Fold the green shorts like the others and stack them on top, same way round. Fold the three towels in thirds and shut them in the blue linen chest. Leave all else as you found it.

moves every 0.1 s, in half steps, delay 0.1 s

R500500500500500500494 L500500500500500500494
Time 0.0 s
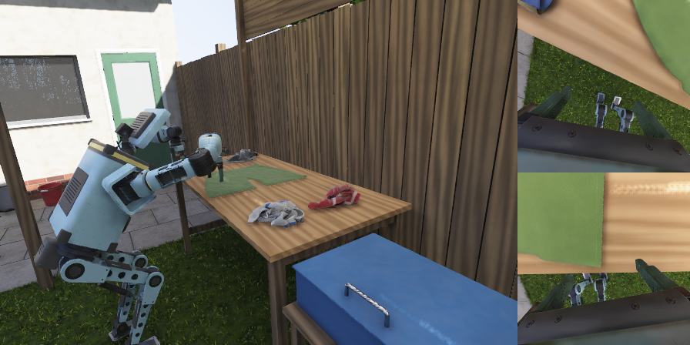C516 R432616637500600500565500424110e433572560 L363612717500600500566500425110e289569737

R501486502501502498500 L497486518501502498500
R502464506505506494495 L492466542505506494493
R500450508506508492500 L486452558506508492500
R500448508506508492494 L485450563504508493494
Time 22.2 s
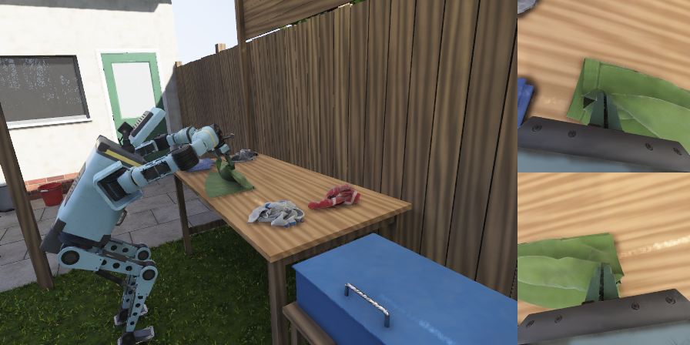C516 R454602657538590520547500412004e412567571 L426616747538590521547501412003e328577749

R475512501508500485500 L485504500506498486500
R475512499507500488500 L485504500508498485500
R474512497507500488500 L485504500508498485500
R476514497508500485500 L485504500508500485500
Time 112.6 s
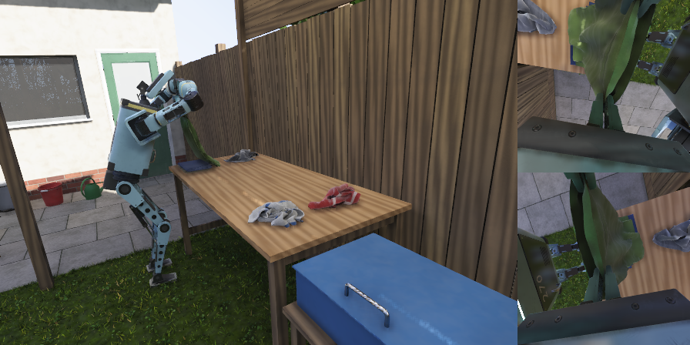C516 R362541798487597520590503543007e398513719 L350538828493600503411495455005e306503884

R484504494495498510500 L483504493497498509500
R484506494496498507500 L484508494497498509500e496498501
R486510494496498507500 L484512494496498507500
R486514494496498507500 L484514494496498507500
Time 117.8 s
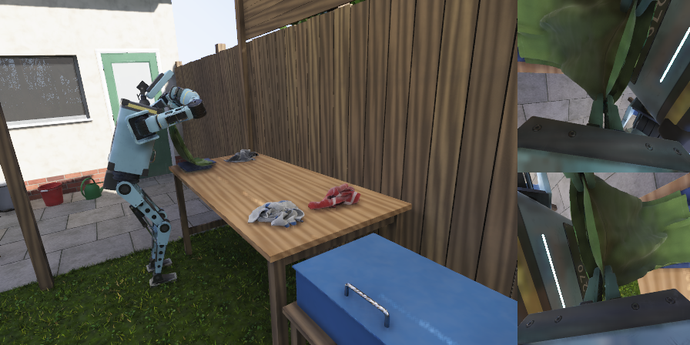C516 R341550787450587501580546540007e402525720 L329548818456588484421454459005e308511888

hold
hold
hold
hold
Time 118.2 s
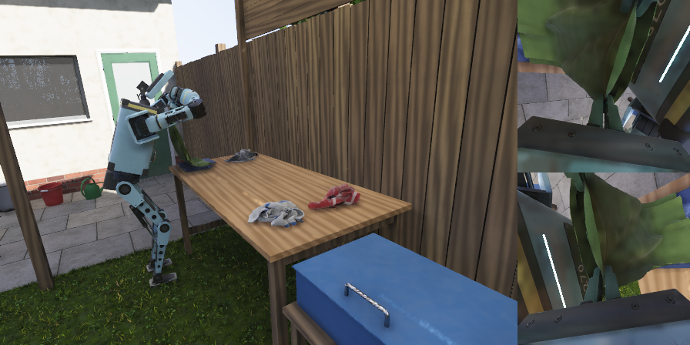C516 R341550787450587501580546540007e402524720 L329548818456588484421454459005e308511888

hold
hold
hold
hold
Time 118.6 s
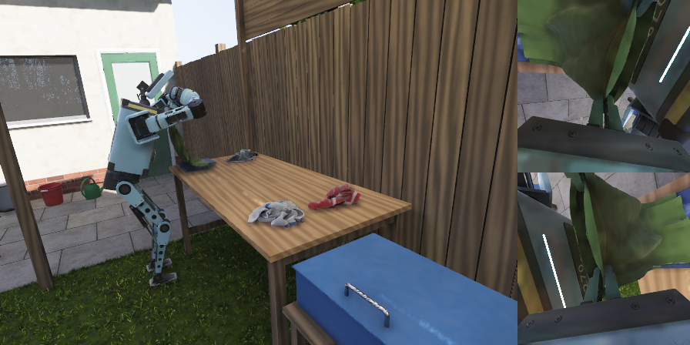C516 R341550787450587501580546540007e402525720 L329548818456588484421454459005e308511888

hold
hold
hold
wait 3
R500512500500498500500 L498514499498498501500
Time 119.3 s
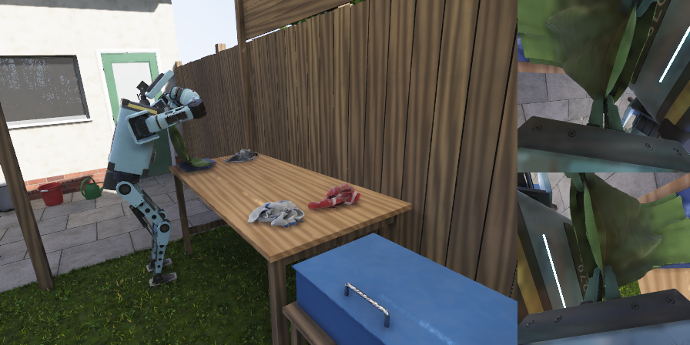C516 R341550787450587501580546540007e402525720 L329548818456588484421454459005e308511888

R502526499500496500500 L498528499
R502532501498496501500 L498532499498496501500
R502530501 L499530498
R500530500498498499500 L498532501500498500500
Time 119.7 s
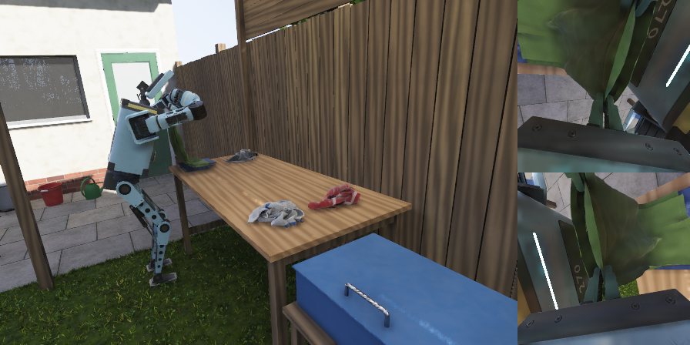C516 R341555787450587500579546541007e402527721 L329553818456588482422453458005e308514889

R502530499498496499500 L498532501500496500500
R502528501 L498530501498496501500
R503528503500496500500 L498530501498496499500
R503528503 L500530500
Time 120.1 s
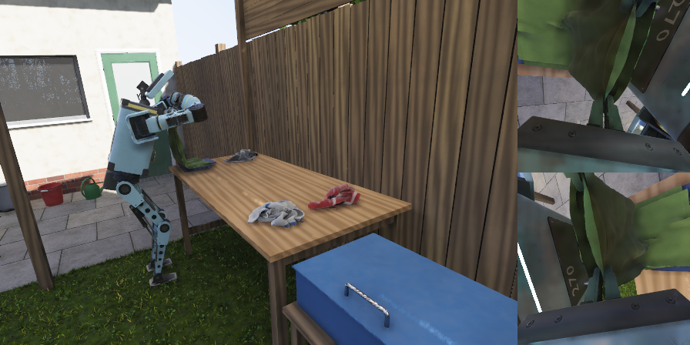C516 R341562787450587497578546542007e403531722 L329560818457588481423453457005e308518891

R503528503498498501500e501508502 L500528500500498500500e497508505
R503526503498498499500 L500528500498496501500
R503524503499496498500 L499528502
R505526503498496501500 L499530504498498499500
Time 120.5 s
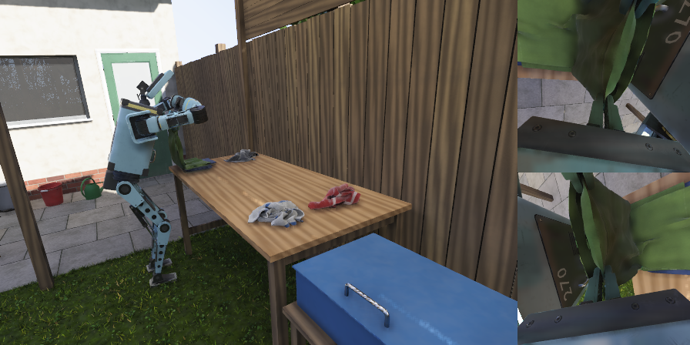C516 R342568788451587496577546544007e403534722 L329567818458588479424453455005e307521892

R507526504498498499500 L503528503498496499500
R511526507498498499500 L506528505498496499500
R511524509498496499500 L508528506498496499500
R511522509498496499500 L509526508
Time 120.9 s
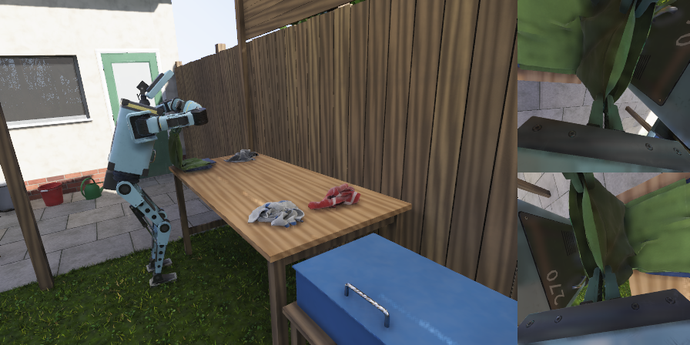C516 R343574789451587493577546545007e403537724 L329573818459588476425453454005e306525894

R513522509 L511526509498498499500
R514522511498498501500 L511524509
R516522510 L511524509500498500500e499506502
R516520510 L513522509
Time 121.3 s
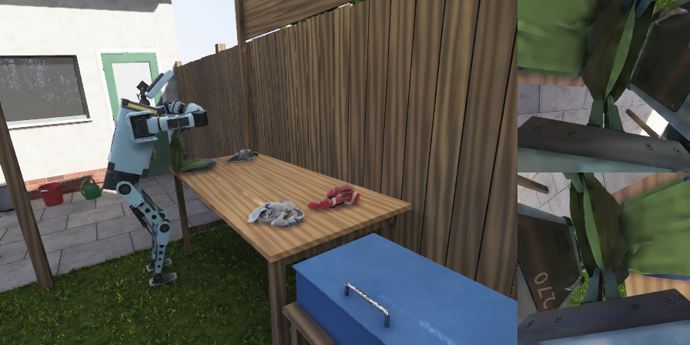C516 R346579792452587491576547546007e403540726 L331579820460588474425453454005e305529895

R516520510500498500500 L513520509498498501500
R516520512 L516520510
R519520513498498501500 L516522512499498502500
R519518513e498504507 L516520512
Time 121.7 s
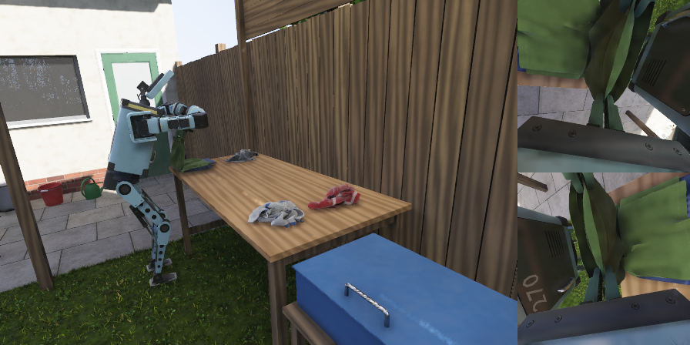C516 R349584794452587490575547547007e403543727 L334584822460588473426452453005e305531896

R518518511 L516518512500498500500
R511510507 L511512507
R503504503
hold
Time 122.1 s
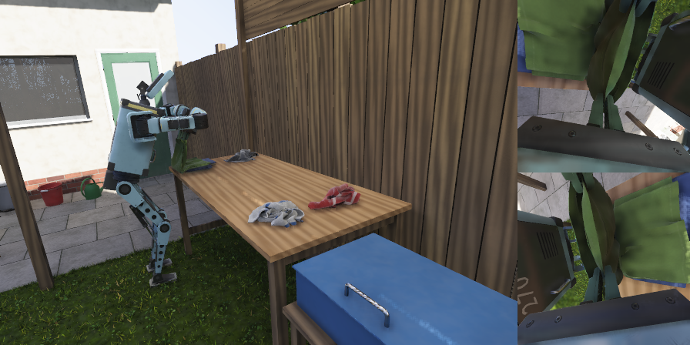C516 R353588796452587489574548547007e403545728 L337588825460587472427451453005e306533896

hold
hold
R510508505500498500500 L508508506
R518516511 L516516510
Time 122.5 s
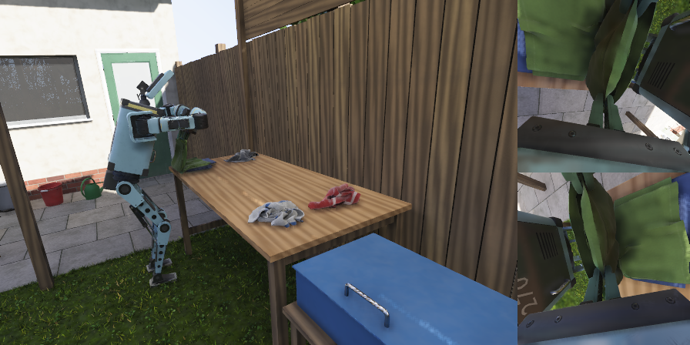C516 R353588796452587489575547547007e403545729 L337588825460588472427452452005e306533896

R521520515 L520520513499498502500
R520518513498498501500 L520520513
R520518513 L520520513
R521518515 L520518513500498500500
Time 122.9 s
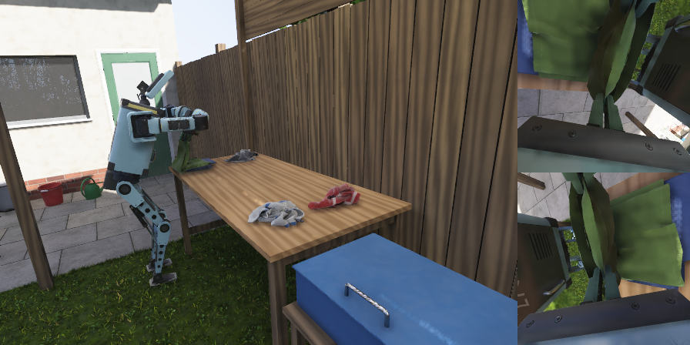C516 R357591799452587488574548547007e402547730 L341592827460587472427451452005e307536896

R521520515 L520518513498498501500
R521520515499498502500 L520518513498498501500
R520518513 L519520513
R520518513 L519520513e507504496
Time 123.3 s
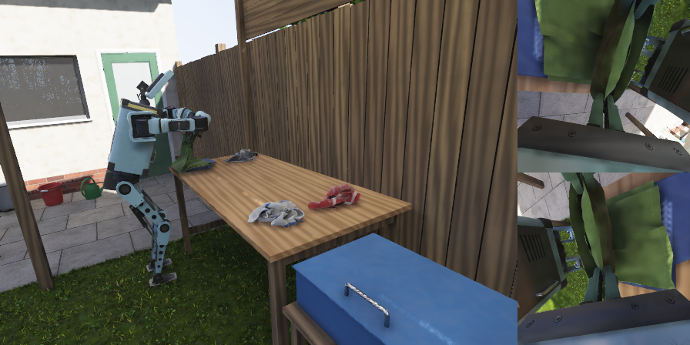C516 R362596802451586487573549548007e401549733 L346596830460587471428450452005e308539895

R520518513500498500500 L519520513500498500500e507504496
R519520513 L520518513498498501500e509508495
R519522513 L518520511
R519520513 L518520511
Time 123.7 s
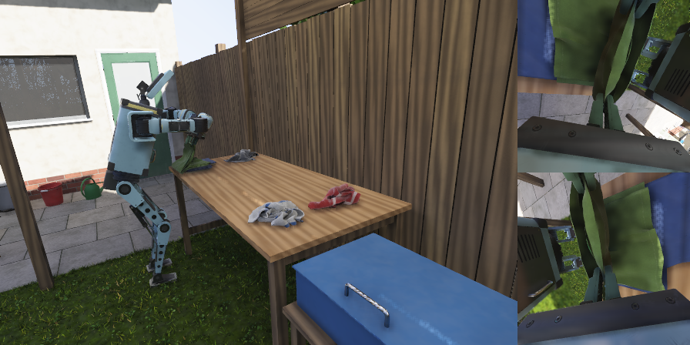C516 R366600805451586486572549548007e400552736 L350601833460586470429450451005e310540894

R518518511501500502500 L516520512501498502500
R518520511e496504514 L516520512
R519520513 L518518511
R519518513500498500500 L518518511
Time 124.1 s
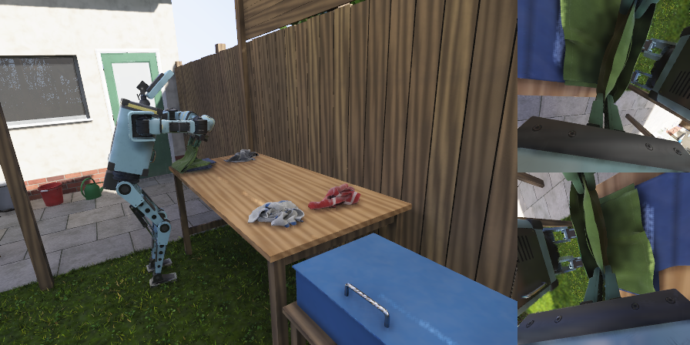C516 R370605808450585486572550548007e399554738 L354605836459586469430449451005e312543893

R518520511 L516520512501500502500
R516520512501500502500 L516520512499498502500
R518520511501500502500 L518520511
R519520513 L518520511501500502500
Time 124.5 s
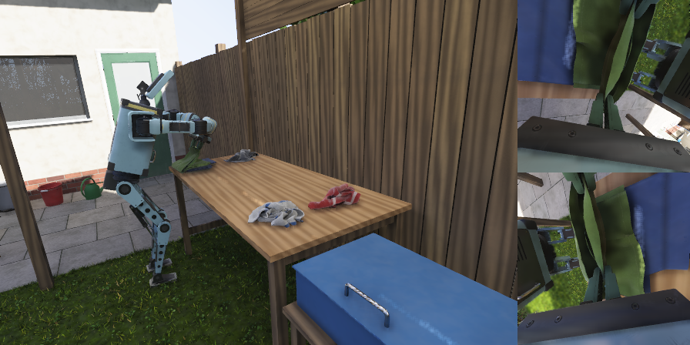C516 R374609811449585485571551549007e398556741 L358610839458585469430448451005e314546892

R517520514499500502500 L516520512501500502500
R516520512 L516518512
R516520512 L518520511
R518518511500498500500 L516518510501498502500
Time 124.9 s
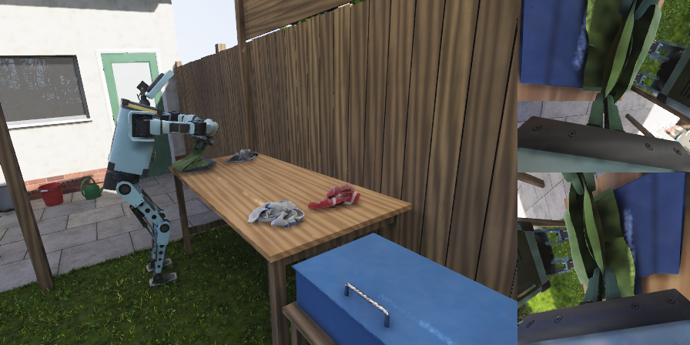C516 R378614813448584485570552549007e395558746 L361614841458585469431447451005e317548890

R511512507 L510512505
hold
hold
hold
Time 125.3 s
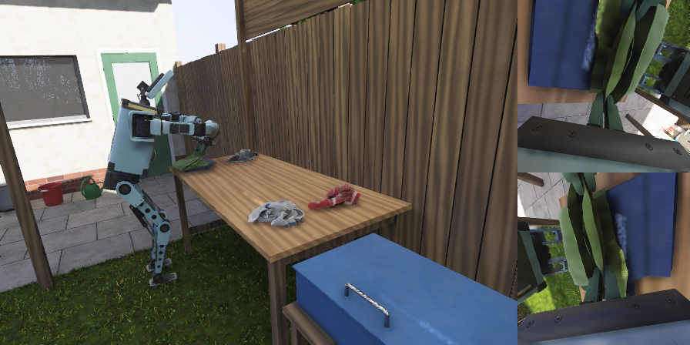C516 R380616815448584484569552549007e394559748 L364617843457585469432447450005e318550889

hold
hold
R502498499 L500498500
Re506498498 L500496500e501496502
R500498500e510504497 Le502500506
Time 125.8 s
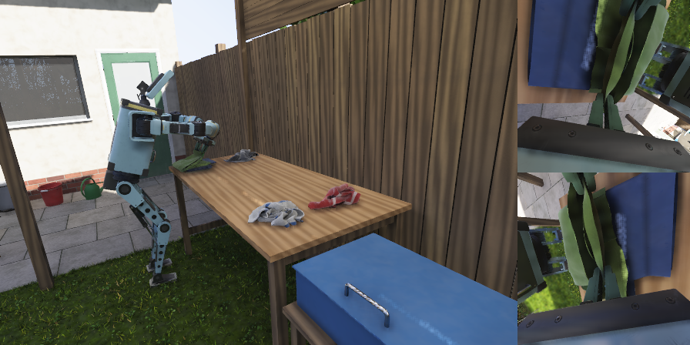C516 R380616815448584484570552549007e394559748 L364616842457585469432447450005e318550889

R500498500e511510497 Le500508508
Re513512494 Le498512509
Re515514493 L500496500e499516511
R500498500e515518495 Le499520511
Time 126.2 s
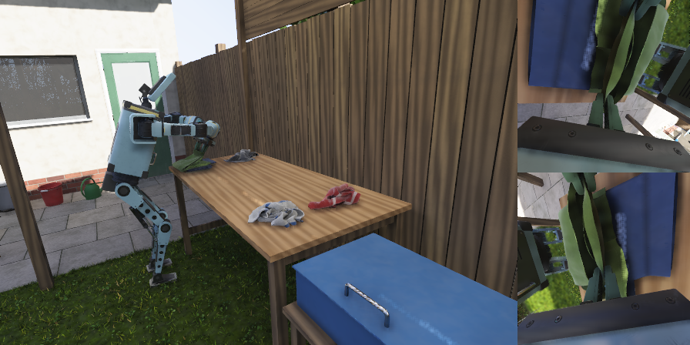C516 R380616815448584484570552549007e396561747 L364616842457585469432447450005e318551890

Re515520495 Le499520511
Re513520496 L501496502e501520510
R500498500e513524496 Le500524508
Re513524496 Le500526508
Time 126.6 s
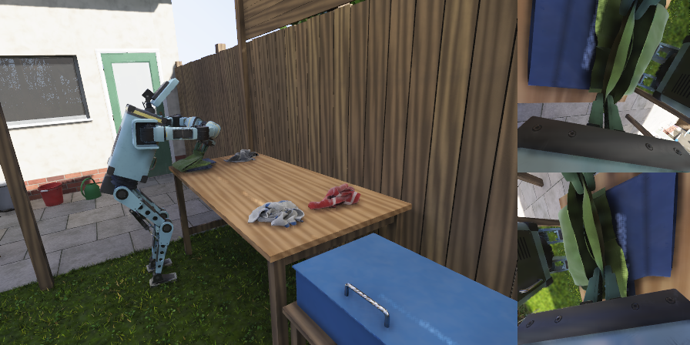C516 R380616815448584484570552549007e399566747 L364616843457585469432447450005e318556893

Re512524498 Le500526508
Re510522499 Le500526506
Re508522500 Le502526506
Re508524500 L500500500e501524504
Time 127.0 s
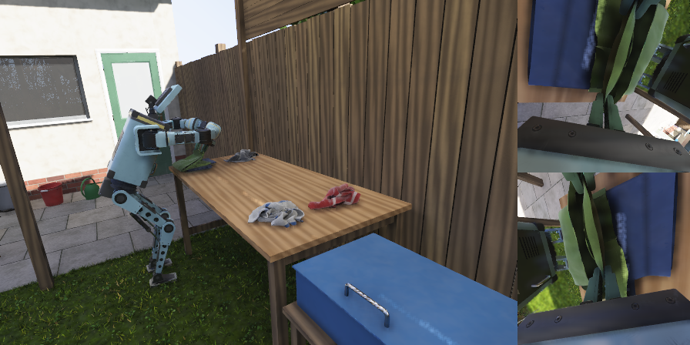C516 R380616815448584484570552549007e402571746 L364616843457585468432447450005e318562894

R500500500e508524500 Le501526504
R500500500e506522500 L498500501e501524504
Re506520500 L498500501500502500500e501522504
Re505518503 Le502522501
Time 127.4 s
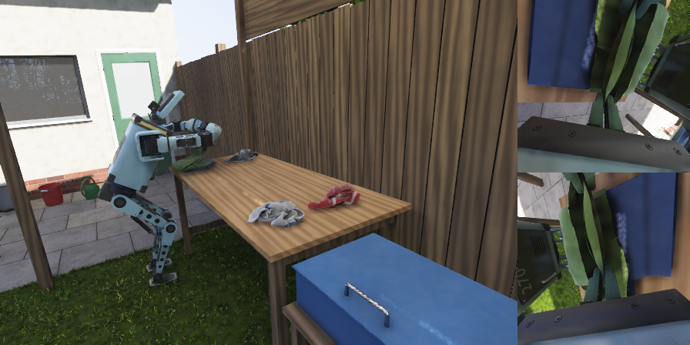C516 R380616815448584484570552549007e404576746 L364616843457585468432447450005e318567896

Re504518501 Le502522501
R500500500e504516501 Le502518501
Re504514499 L500502500e501518502
R500502500e502514501 Le502514501
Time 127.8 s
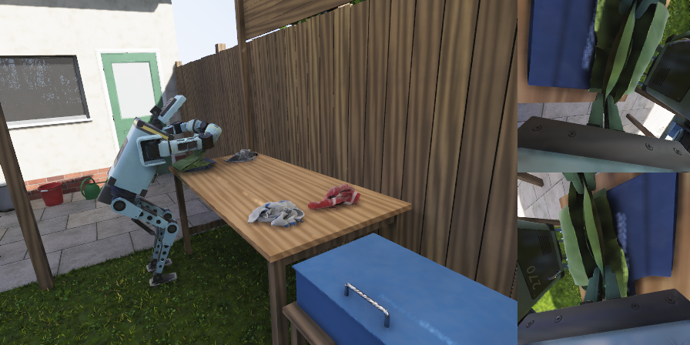C516 R380616815448584484570552549007e405580747 L364616843457585469431447450005e319572896

Re502512501 L500502500e501510502
Le501506502
hold
hold
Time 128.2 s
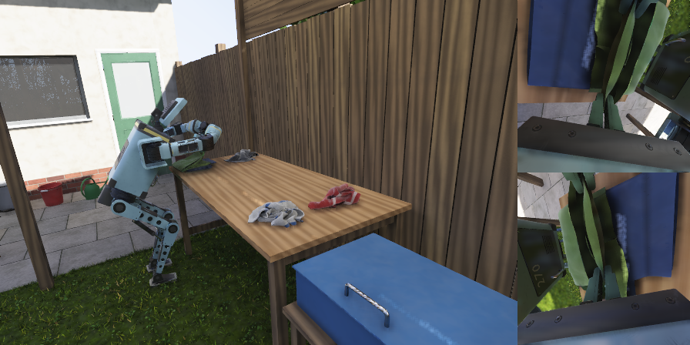C516 R380616815448584484570552549007e405583747 L364616843457585469431447450005e319574896

hold
hold
R505504503501500502500 L506504505499500502500
R510506505499502504500e499498502 L511506507499502504500
R512508507e498492507 L513508509499502504500
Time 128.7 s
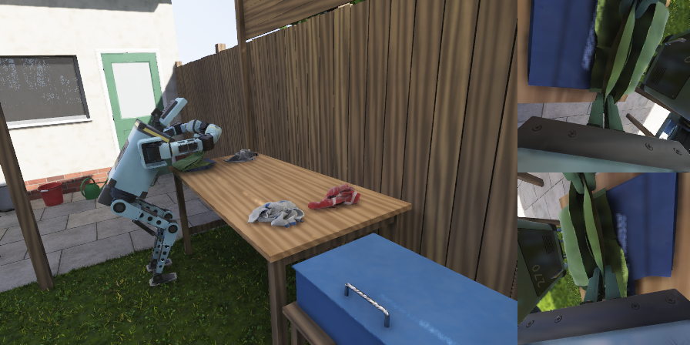C516 R380616815448584484569552549007e405583747 L364616843457585469431447450005e319574896

R512506507499502502500e497492509 L516506510499502502500
R511506507499502502500e496498507 L516506510497502503500
R512508507499502502500 L515506508
R515508508497502503500 L515508508499502504500
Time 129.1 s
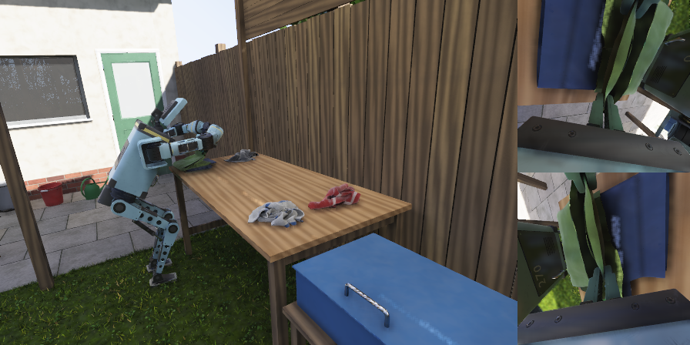C516 R383618817445582484569555548007e405581749 L367618845454583468432444452005e322576895

R515506508497502503500 L516506510499502504500
R513506509499502504500 L516506510
R513506509499502504500 L516506510499502502500
R515506508499502502500 L516508510497502505500
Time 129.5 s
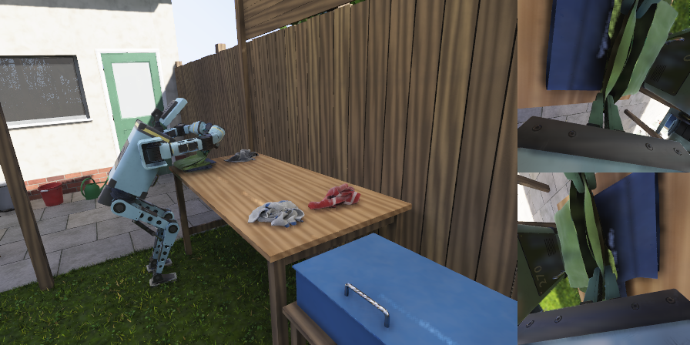C516 R386619818443580484568558545007e403583751 L370619847452581468433442453005e325577893

R515508508499502502500 L516508510497502505500
R516508510497500503500 L517506509497500503500e514500490
R517506509497500505500 L517506509497500503500e517494487
R516504512 L517506509499502504500e514496485
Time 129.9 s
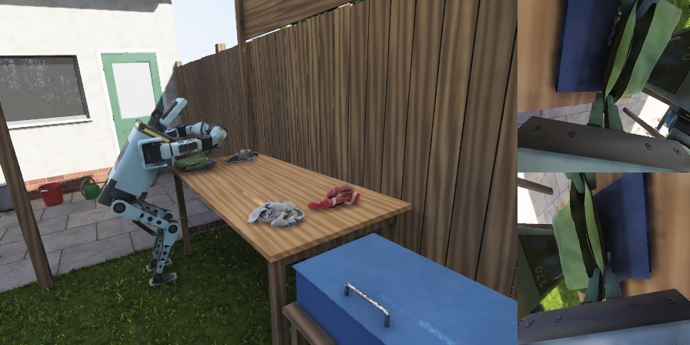C516 R390621820441579483567560544007e401584755 L374621849449579467435439456005e328578890

R517506509499502502500 L517506509499502504500e518492482
R517508509497502505500 L518508511497502505500
R517506509 L518506511
L510506505
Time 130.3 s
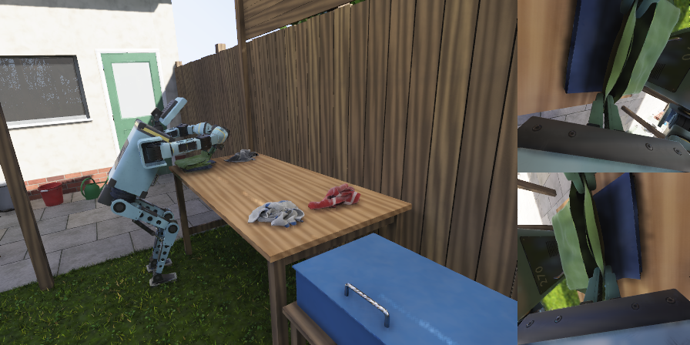C516 R393622822438577483566562542007e397584761 L377622851446577466436436457005e332577887

R502500501
R500498500500500500500
L500500500
hold
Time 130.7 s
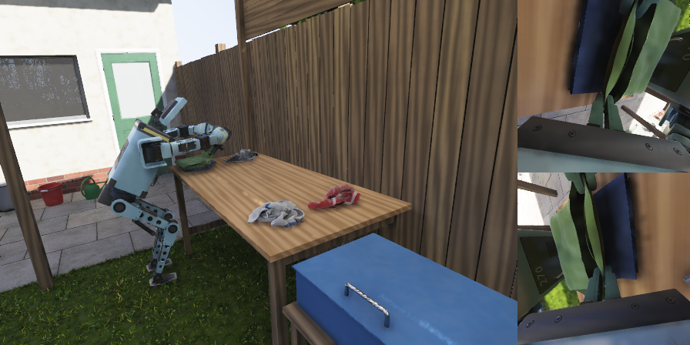C516 R394623823437576483565563542007e396584763 L379623852446577466436436457005e333578886

hold
hold
R502508501498500501500 L502508501499500502500
R502516501498500501504 L504516501498500501510e503502497
R502512501499500498500 L504512501499500498506e501492498
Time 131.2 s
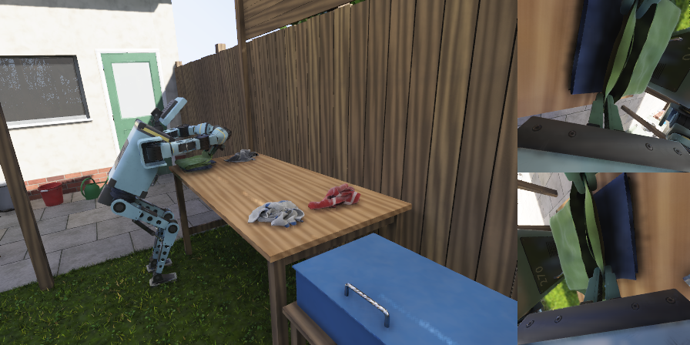C516 R395623823437576482565564542007e395584764 L379623852445576466437435458005e334578885

R504502501501500498511 L503500503501500498514e496496501
R505496503503500497500 L505496503503500495500e500496500
R507498504503500495500 L505500503503500495505
R512492505505500488500 L510492505505500490500
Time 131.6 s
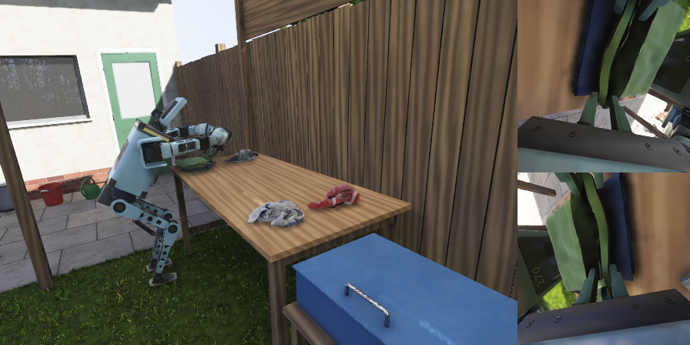C516 R395625824438577483566562542022e395585764 L380625853447578466435437457022e334578885

R512492505507500483503 L512490507508500485500
R514484506511500482500 L515484508511500480500
R516480506511500482500 L515480508511500480500
R516476504509500481500e511470476 L513476509509500481500
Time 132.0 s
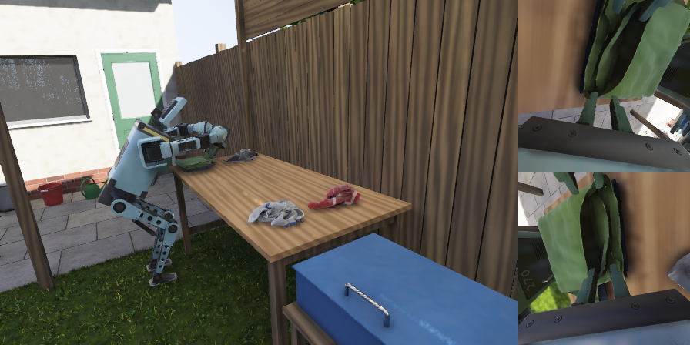C516 R398623825446583486571554545025e397581761 L383623854454583470430445455024e332574886

R513474502509500481504e512468478 L512474507509500483505
R508474500509500483500e513470475 L507474502510498484500
R507474496508500485503 L502474501508498485503
R507472494507500488500 L501474502506500486500
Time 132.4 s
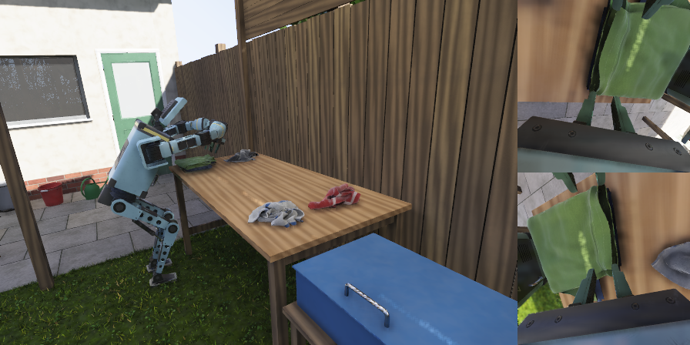C516 R401617826460591494579538549029e400575756 L386617855468592477423460450029e329569888

R505470494507498488500 L501472502507500488500
R504470493507498488500 L498470501507500488500e481472506
R501468489509500487505 L496468499508500485505
R500468487509500487500 L494468500508498485500
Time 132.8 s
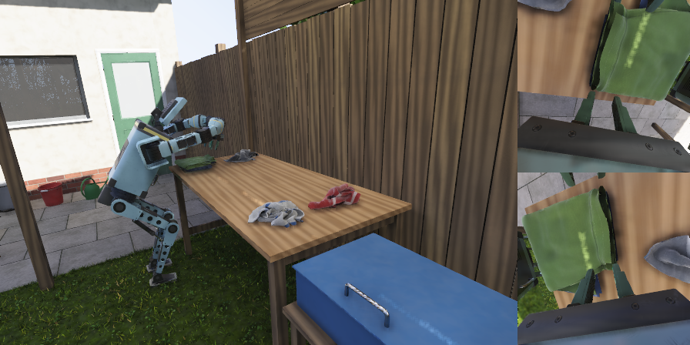C516 R402610824469595498581527551032e402570751 L386611856478596482419472448032e325564890

R502466487506500486503 L494466500507498488503
R500466485506500486500 L492464500507500488500
R499462482507498488500 L489464499506500486503
R498462480507498488500e502468466 L486462496506500486500
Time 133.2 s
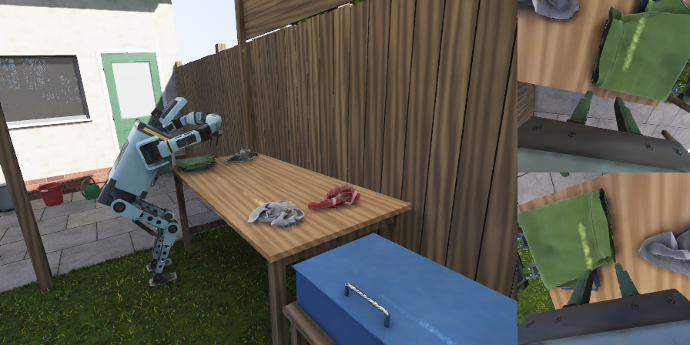C516 R403603821480598504584515552040e404565744 L384603856488599488417483446040e320560892

R496460478506500486505 L486460496509498487500
R493458477506500486500 L484458494509498487500
R493460477507500488500 L482460495507500488500e474474504
R495476485504500493500 L489476497
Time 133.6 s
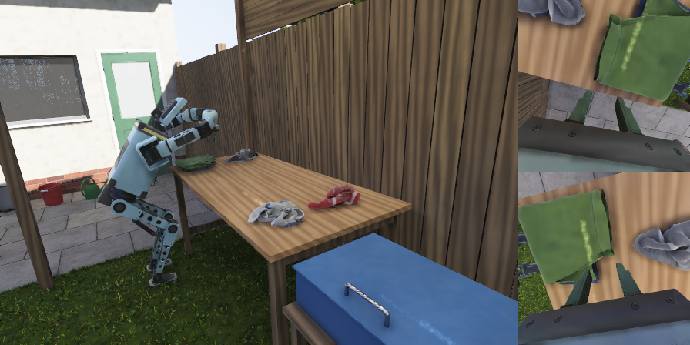C516 R402594817490599509584503554045e404558736 L381594855499600494417496445043e314555893

L496494499501500498503
L500502500500500500500
hold
L500500500
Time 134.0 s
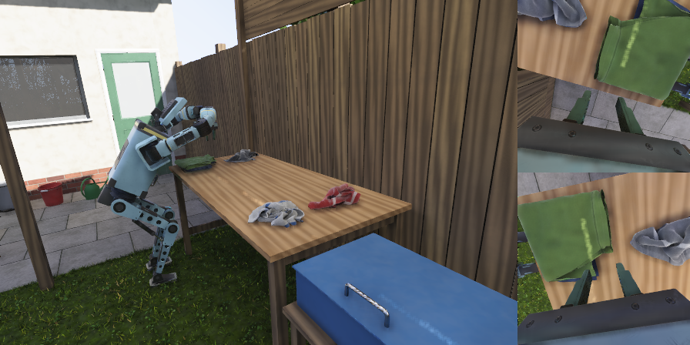C516 R401591815494599511584499553045e404556733 L380591854503600495416500445046e312553894

hold
hold
hold
B502496504
B506490511
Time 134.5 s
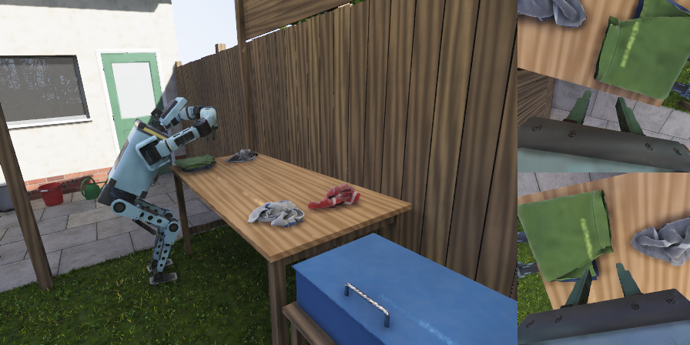C516 R401591815494599511584500554045e404556734 L380591854502600495416499445046e312553893

B510483518
B513477524
B516472529
B518469533
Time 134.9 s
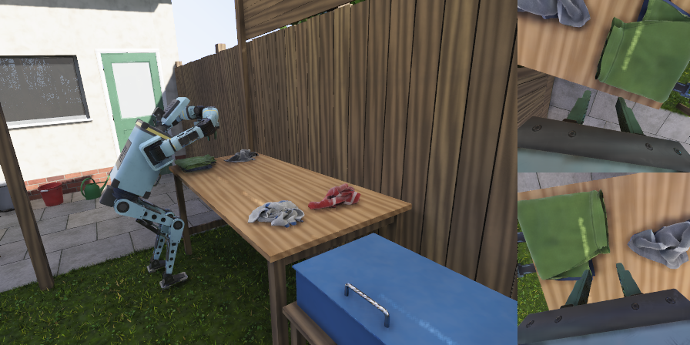C516 R404591816493599510582500557045e412556735 L381591855503600495419499442046e312553890

B518468534
B518468534
L500500500 B517470532
B516474528
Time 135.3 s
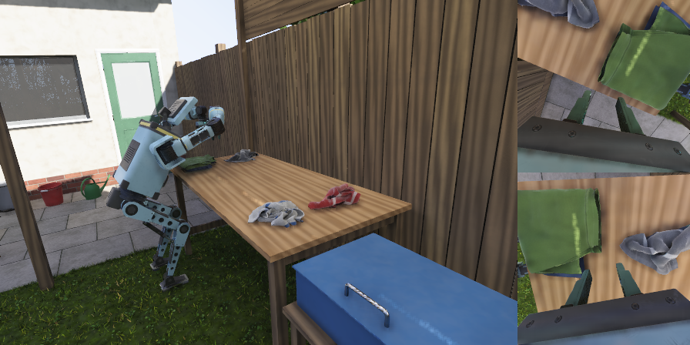C516 R412591819492599510575500566045e427556740 L384591855503600496426499433046e312553884

B513479522
B509485516
B504492510
hold
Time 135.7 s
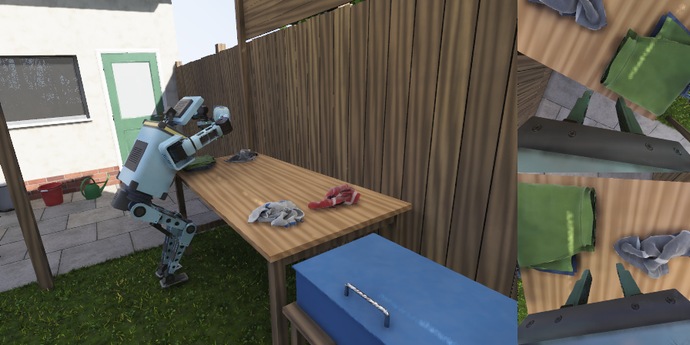C516 R417591822491599509570500571045e438556744 L387591856503600496431499428046e312553879

hold
hold
hold
hold
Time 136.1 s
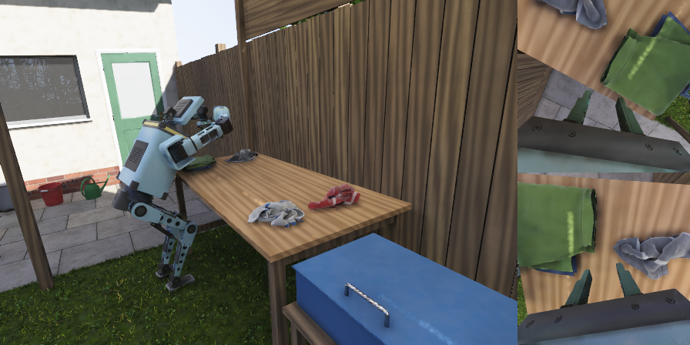C516 R416591823491599509570500572045e438556745 L386591857503600496431499427046e312553879

hold
hold
R527502486502514501500 L515506487500496500500
R556502471504528501500 L532512474500492500500
